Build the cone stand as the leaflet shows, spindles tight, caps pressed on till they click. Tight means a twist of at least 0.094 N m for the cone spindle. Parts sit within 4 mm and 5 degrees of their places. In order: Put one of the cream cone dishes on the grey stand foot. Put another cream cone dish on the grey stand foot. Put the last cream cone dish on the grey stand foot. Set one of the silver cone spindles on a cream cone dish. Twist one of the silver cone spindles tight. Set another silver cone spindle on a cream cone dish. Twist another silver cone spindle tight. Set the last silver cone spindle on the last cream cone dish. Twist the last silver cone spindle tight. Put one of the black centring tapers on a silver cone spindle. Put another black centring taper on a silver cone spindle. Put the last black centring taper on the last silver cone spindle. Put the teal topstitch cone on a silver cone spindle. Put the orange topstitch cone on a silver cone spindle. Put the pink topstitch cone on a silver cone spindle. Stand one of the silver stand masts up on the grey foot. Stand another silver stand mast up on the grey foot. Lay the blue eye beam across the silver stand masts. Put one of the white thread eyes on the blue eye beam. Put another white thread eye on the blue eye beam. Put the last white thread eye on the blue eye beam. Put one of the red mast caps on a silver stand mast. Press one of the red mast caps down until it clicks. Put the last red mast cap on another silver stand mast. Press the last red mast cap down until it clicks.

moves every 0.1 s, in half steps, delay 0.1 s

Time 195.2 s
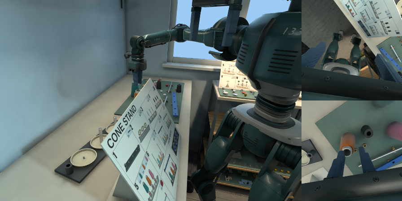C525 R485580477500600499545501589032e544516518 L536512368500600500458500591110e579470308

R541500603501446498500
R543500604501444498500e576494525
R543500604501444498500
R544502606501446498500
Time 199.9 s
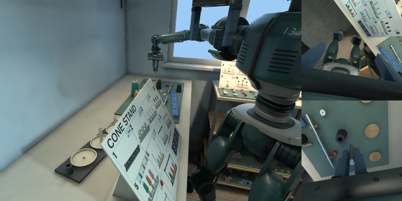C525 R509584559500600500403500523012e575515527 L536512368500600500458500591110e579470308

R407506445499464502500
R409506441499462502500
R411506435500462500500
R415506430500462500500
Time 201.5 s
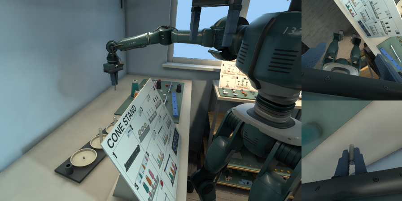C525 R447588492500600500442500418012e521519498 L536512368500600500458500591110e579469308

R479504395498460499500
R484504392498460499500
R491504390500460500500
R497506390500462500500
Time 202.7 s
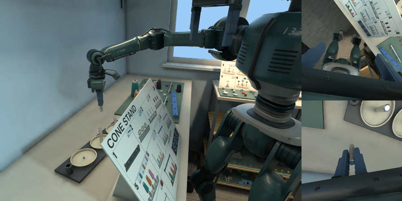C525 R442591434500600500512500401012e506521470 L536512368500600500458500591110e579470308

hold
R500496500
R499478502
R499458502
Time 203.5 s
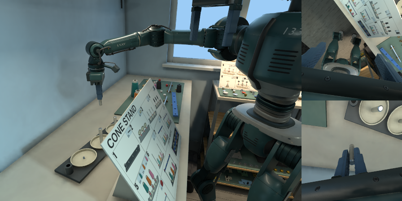C525 R442583434500600500512500401012e506517472 L536512368500600500458500591110e579470308

hold
hold
hold
B500505503
B501512508
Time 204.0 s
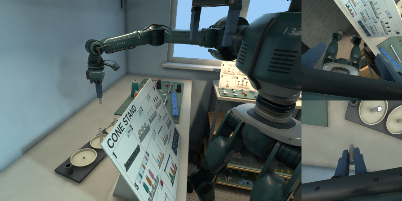C525 R442581434500600500512500401012e506516472 L536512368500600500458500591110e579470308

B502521513
R501498496502500501500 B503527516
B503530518
B503529518
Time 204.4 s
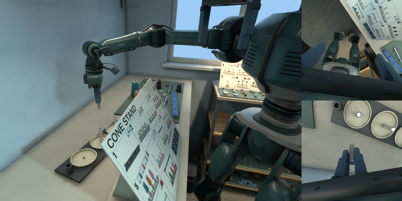C525 R445581418500600500516500401012e507517461 L540512356500600499455500589110e585470299

B503526516
B502520512
B501511507
B503505504
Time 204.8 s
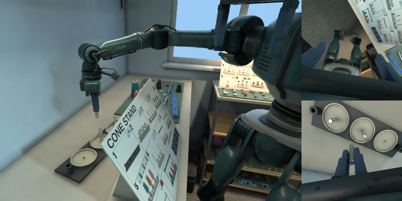C525 R448581401500600500520500402012e508516445 L546512342499600500451500587110e594470287

B510507509
B519515519
B526522526
B527523526
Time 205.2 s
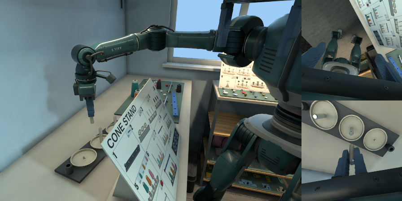C525 R444581389500600499524499403012e505516436 L545511334500600499448501585110e595470281

B521518520
B510509510
hold
hold
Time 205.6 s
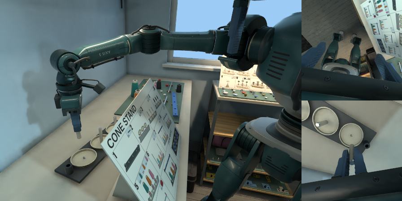C525 R441581369500600501529500404012e498516418 L544512320500600500443500582110e598470269

hold
hold
R500500497
hold
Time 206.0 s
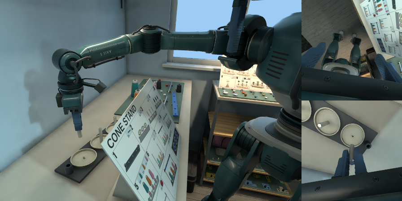C525 R441581371500600500529500404012e498516419 L545512321500600500444500583110e598470269

hold
hold
R500516500500510500500
R500536500500522500500
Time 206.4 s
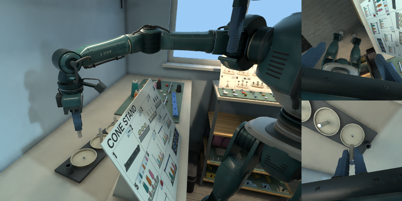C525 R441581370500600500528500404012e498516418 L545512321500600499444500583110e598470269

R499552498500532500500
R500558497498536501500
R500552497498528501500
R500538500500514500500
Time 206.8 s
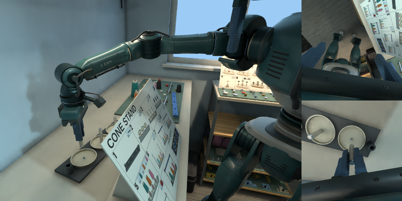C525 R441592370500600500505500400012e498521417 L545512321500600499444500583110e598470269

R500520500500506500500
hold
hold
hold
R500502500500494500500
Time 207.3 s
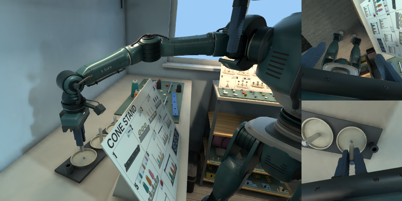C525 R441596370500600500501500400012e498523415 L545512321500600499444500583110e598470269

R500504500500486500500
R500506500500484500500
R500508500500484500500
R500508500498484501500
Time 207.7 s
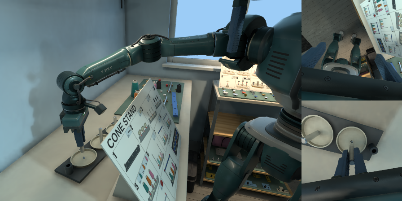C525 R441597370500600500507500400012e498524415 L545512321500600499444500583110e598470269

R500506500498484501500
R501506502500484500500
R501508502500484500500
R500508500498484501500
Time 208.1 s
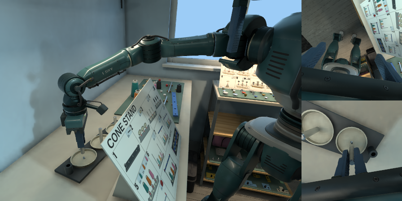C525 R441598370499600499518499402012e498525416 L545512321500600499444500583110e598470269

R500506500498484501500
R500508500500486500500
R500510500500490500500
R500512500500494500500
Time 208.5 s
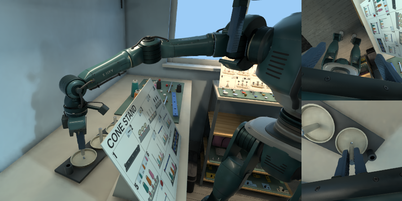C525 R441600370499600498531499405012e499525416 L545512321500600499444500583110e598470269

R500514500
R500516500
R502514499
R500508500
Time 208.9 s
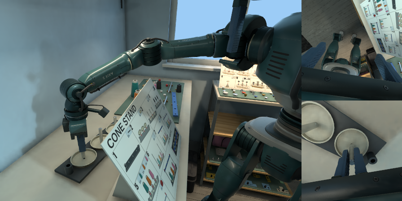C525 R441603370499600498534499406012e499527415 L545512321500600499444500583110e598470269

R500504500
hold
hold
R500504500500544500500
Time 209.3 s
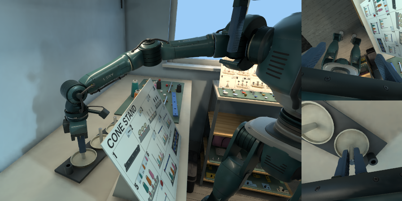C525 R441604370499600498534499406012e499527415 L545512321500600499444500583110e598470269

R500504500498588501500
R500504500500606503500
R498504501500606503500
R498504501500608503500
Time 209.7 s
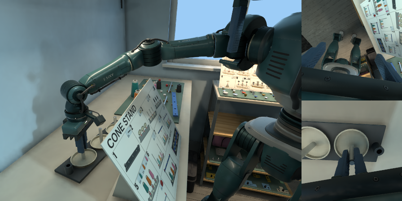C525 R441604370498600499475499403012e499527415 L545512321500600499444500583110e598470269

R500504503500608503500e499494498
R500504503500608503500
R501504504501608502500
R501504504500608503500
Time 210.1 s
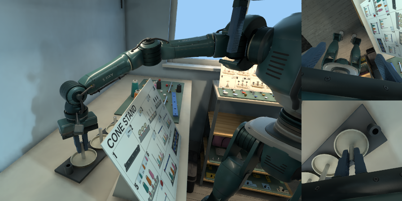C525 R441604370498600501414499449012e498527414 L545512321500600500443500583110e598470269

R501504504500608503500
R502502506500608503500
R504502505500608503500
R504502505501608502500
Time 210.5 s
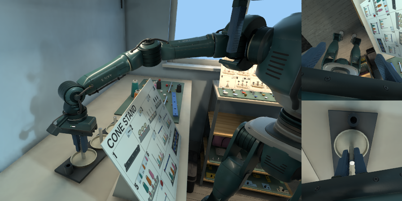C525 R441604370500600501403499525012e498527413 L544512321500600500444500583110e598470269

R504502505501608502500e500496497
R507502505503608503500
R507502505503608503500
R507502505503608503500
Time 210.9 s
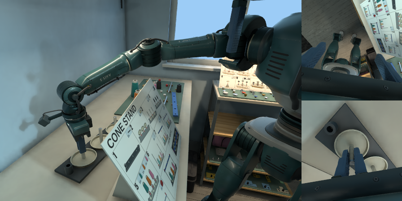C525 R441604370501600501441500581012e498527411 L544512321500600500444500583110e598470269

R508502504503608503500
R508502504503606500500
R507502502503606500500
R508502501503608500500e497496497
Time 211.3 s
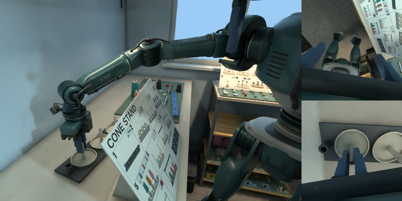C525 R441604370501600500515500599012e498526412 L544512321500600499444500583110e598470269

R508502501502608499500
R507502499502606499500
R507502499502606499500
R507502499502608499500
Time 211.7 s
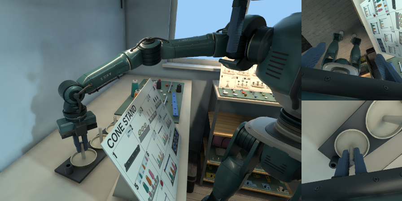C525 R441604371501600499586500551012e498526413 L545512321500600499444500583110e598470269

R506502498500608500500
R506502498500608500500e500492503
R503502497500600500500
R503502497500564500500
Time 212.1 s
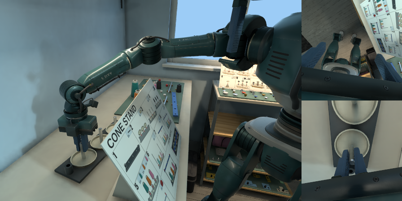C525 R441604371500600498599499485012e498525413 L545512321500600499444500583110e598470269

hold
hold
hold
R502500496499500498510
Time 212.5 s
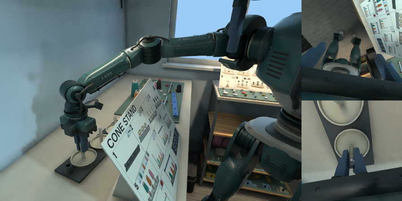C525 R441604371500600498591499458012e498524413 L545512321500600499444500583110e598470269

R500500494499494498509
R499500498500454500500
R500500500502412499500
R500500503502392499500
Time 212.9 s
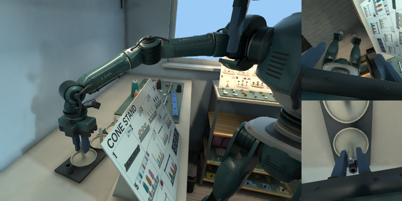C525 R441604370501600498598499479021e498525413 L545512321500600500444500583110e598470269

R500500500500388497500
R500500500499388498500
R500500500500388500500
R501500502502388499500
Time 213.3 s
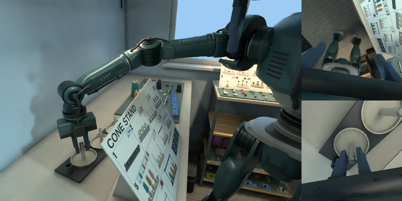C525 R441604370502600499582499558021e498526411 L545512321500600500444500583110e598470269

R501500502502388499500
R498500501500388497500
R498500501500388497500
R500500500499388498500
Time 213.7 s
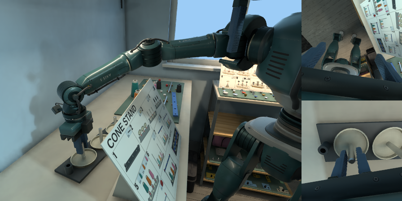C525 R441604370502600501513498599021e498527411 L545512321500600499444500583110e598470269

R500500500499388498500
R500500500500388500500
R500500500502388499500e500496503
R498500501502388499500
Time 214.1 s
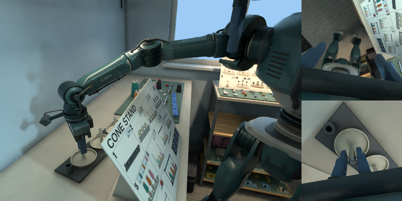C525 R441604370500600502435498576021e498527412 L545512321500600499444500583110e598470269

R497500500500388497500
R499500498500388497500
R500500500499388498500
R500500500499386498500
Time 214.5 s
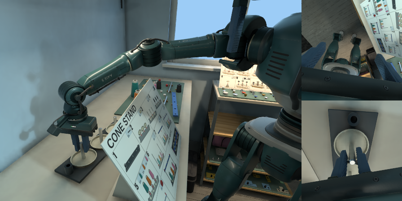C525 R441604370499600502400499504021e498527412 L545512321500600500444500583110e598470269

R500500500500386497500
R499500498502388499500
R499500498502388499500
R500500500500388497500
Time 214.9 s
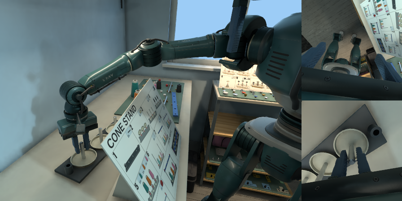C525 R441604370498600500430499429021e499527414 L545512321500600500444500583110e598470269

R500500500500396497500e503496503
R500500500500434500500
R500500500500474500500
R500500500
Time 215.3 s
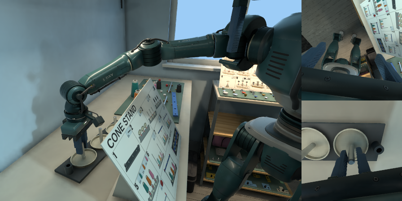C525 R441604370498600499483499402021e499527414 L545512321500600499444500583110e598470269

R500500500500500500479
R500500500500502500500
hold
hold
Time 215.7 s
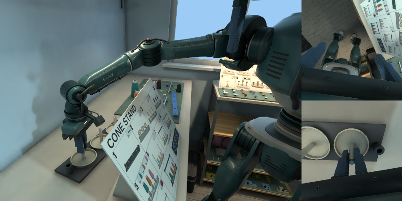C525 R441604370498600499483499401012e499527415 L545512321500600499444500583110e598470269

R499500498500508500500
R499500498498546501500
R499500498498588501500
R500500500500608503500
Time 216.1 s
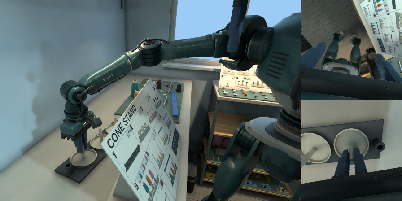C525 R441604370498600499461499408012e499527414 L545512321500600499444500583110e598470269

R500500500500612503500
R500500500500614503500
R500500500500614503500
R500498500500612503500e498494494
